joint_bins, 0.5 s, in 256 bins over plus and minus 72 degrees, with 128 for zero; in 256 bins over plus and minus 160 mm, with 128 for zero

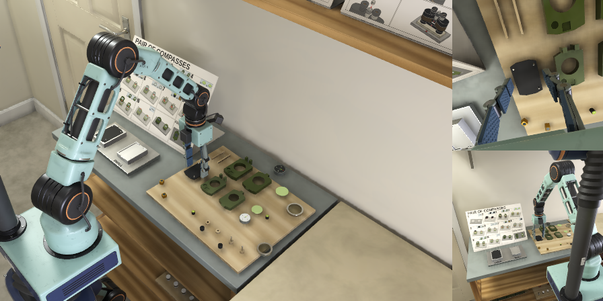R joints -13 33 -7 106 5 42 3, 505 60 44, -1 -1 -100, 0 -100 1, 63. Torso joints 352. Base. Camera -271 -859 1147, 53 54 -65, 72 -69 2

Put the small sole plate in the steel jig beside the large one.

128 129 128 128 128 128 128 83 128 128 128 128
